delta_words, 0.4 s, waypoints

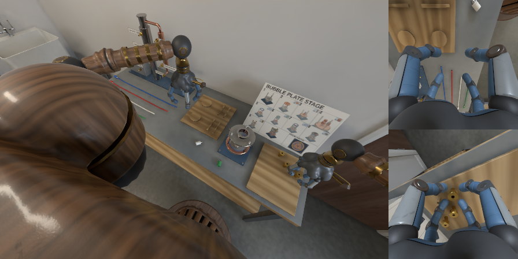R 547 742 228, 0 100 0, -98 0 21, 46, tips 0 -33 179, 33 0 179, 0 33 179, -32 0 179. L -51 561 595, 0 100 0, 21 0 -98, 84, tips 0 52 179, 52 0 179, 0 -52 179, -52 0 179. Camera 1609, 0 82 57, 100 0 0

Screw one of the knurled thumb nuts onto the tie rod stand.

R left 1 away 1 close 30t500517500i484500500m500484500r517500500 L away 1 tipnear 1 open 1t500500500i500500500m500499500r500500500
